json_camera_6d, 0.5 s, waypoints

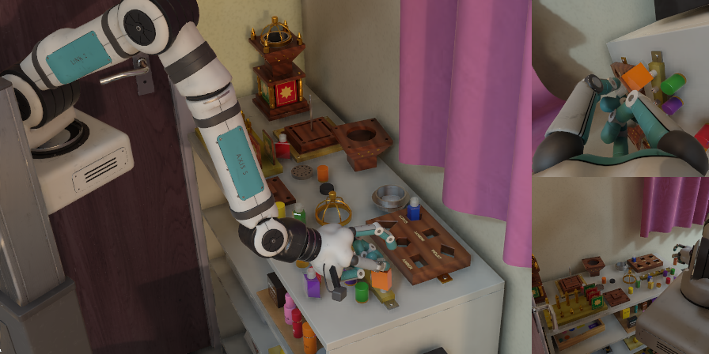R 207 159 1556, 84 25 48, -44 -20 88, 14, tips 0 -13 147, -21 7 88, -10 -13 112, -8 13 148, -39 -13 146. Base. Camera 1115, -8 -83 -55
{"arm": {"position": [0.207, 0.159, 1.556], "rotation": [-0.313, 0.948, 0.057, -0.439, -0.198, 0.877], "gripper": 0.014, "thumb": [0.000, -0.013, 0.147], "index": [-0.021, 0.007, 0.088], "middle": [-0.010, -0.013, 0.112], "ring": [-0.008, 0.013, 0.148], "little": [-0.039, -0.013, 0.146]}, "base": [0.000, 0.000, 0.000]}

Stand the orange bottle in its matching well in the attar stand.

{"arm": {"position": [0.261, 0.124, 1.606], "rotation": [-0.467, 0.851, 0.239, -0.055, -0.298, 0.953], "gripper": 0.000, "thumb": [0.000, -0.006, 0.143], "index": [-0.020, 0.007, 0.093], "middle": [-0.012, -0.016, 0.105], "ring": [-0.004, 0.003, 0.143], "little": [-0.039, -0.013, 0.146]}, "base": [0.000, 0.000, 0.000]}
